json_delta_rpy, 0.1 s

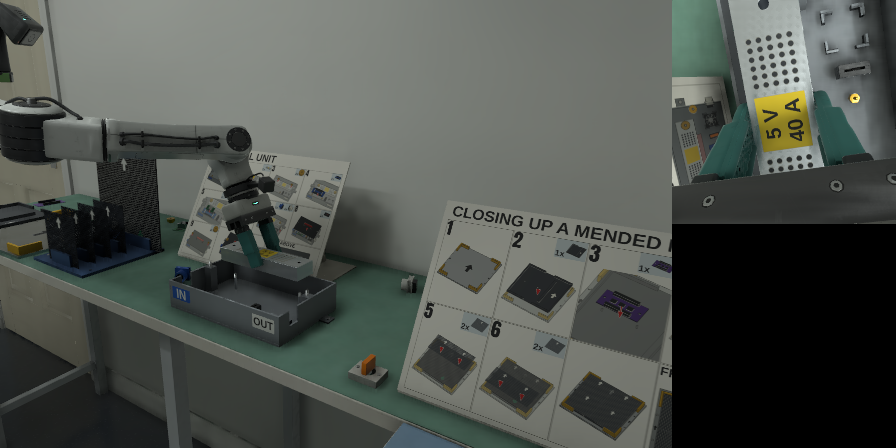R 896 -393 98, 21 -37 -90, -87 -49 0, 50. Base. Camera 579 -1300 452, 45 85 -29, 89 -46 1

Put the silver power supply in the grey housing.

{"arm": {"position": {"x": 0.1, "y": -0.1, "z": -7.4}, "grip": 0.42}}
